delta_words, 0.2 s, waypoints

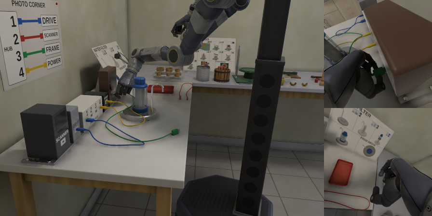R 114 125 1591, 0 100 0, -92 0 39, 17, tips 17 24 106, 17 70 107, 6 44 74, -10 40 66, -21 39 60. L -215 391 1266, -35 93 6, 11 -2 99, 7, tips 19 -32 106, 18 -62 108, 6 -45 63, -10 -43 55, -22 -42 50. Base. Camera 433, 1 33 94, 100 -2 0

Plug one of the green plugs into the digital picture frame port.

R right 0 tipaway 0 close 1t500500500i500499500m500500500r500500499l499500500 L away 1 tipaway 0 close 7t502485492i505519488m500500500r500500500l500500500 B500501500
